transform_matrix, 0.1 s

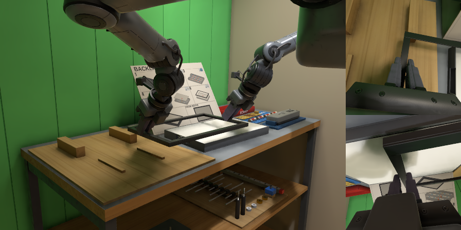R 511 -277 84, 61 -3 -79, 6 100 0, 15. L 584 71 84, 61 -4 -79, -6 -100 0, 15. Base. Camera -152 640 342, 71 -67 -22, -69 -73 0
right matrix: -0.788 0.059 0.613 0.511 0.050 0.998 -0.033 -0.277 -0.614 0.005 -0.789 0.084; gripper: 0.015
left matrix: 0.787 -0.064 0.614 0.584 -0.054 -0.998 -0.036 0.071 0.615 -0.005 -0.789 0.084; gripper: 0.015
base: 0.000 0.000 0.000

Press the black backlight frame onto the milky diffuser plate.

right matrix: -0.783 0.075 0.618 0.511 0.058 0.997 -0.048 -0.327 -0.619 -0.001 -0.785 0.084; gripper: 0.000
left matrix: 0.784 -0.076 0.616 0.588 -0.059 -0.997 -0.047 0.021 0.618 0.001 -0.786 0.085; gripper: 0.000
